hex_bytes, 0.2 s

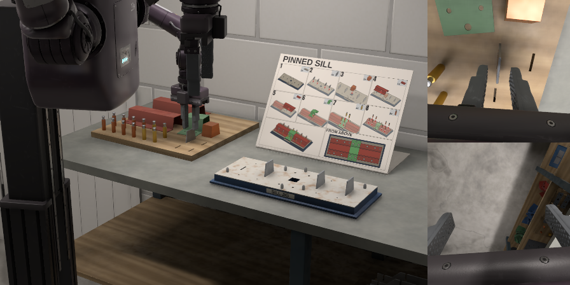R -25 317 1226, 0 100 0, 18 0 98, 110. L -75 676 2068, 0 100 0, 83 0 -56, 26. Base. Camera 746, 0 33 94, 100 1 0

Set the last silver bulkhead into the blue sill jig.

8008008008008008000007FC7F98F6800800800C35800800800
